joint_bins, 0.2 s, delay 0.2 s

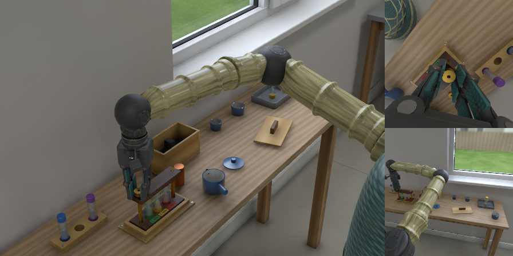R joints 104 17 88 92 104 92 -35, 719 119 138, 0 0 -100, 93 36 0, 23. Torso joints 411. Camera 11 980 1001, 45 -72 -52, -85 -53 -1

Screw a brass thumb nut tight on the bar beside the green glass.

131 128 124 129 131 124 208 41 129
